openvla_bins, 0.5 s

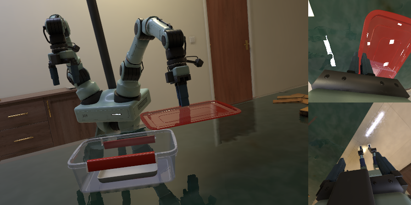R -369 -89 1060, 13 97 19, -93 6 36, 94. L 104 1 881, 17 98 2, 19 -1 -98, 12. Camera 330, -13 -97 -19

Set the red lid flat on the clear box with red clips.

128 128 128 128 128 128 255 50 148 98 133 150 132 0
